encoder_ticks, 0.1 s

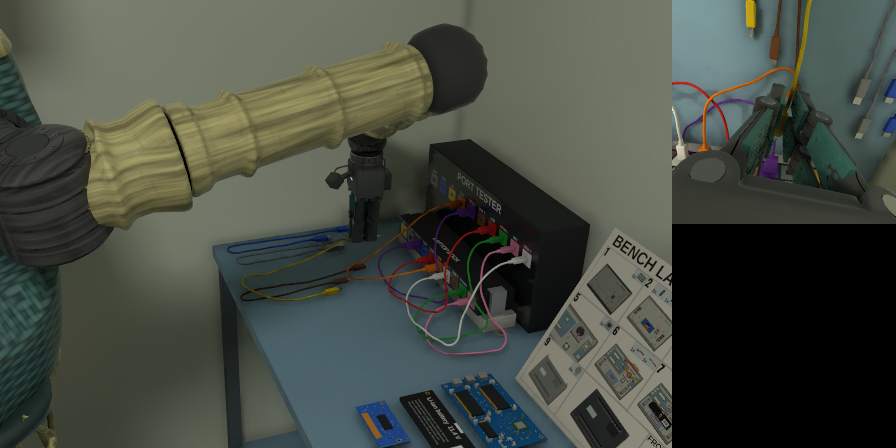R joints 103 33 53 88 105 61 -89, 825 -196 97, -2 1 -100, 70 71 -1, 10. Torso joints 777. Base. Camera -471 -927 862, 76 47 -45, 53 -85 2
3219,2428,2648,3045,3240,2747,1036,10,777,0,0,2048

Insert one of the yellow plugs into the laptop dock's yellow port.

3184,2384,2674,2924,3267,2771,923,5,777,0,0,2048
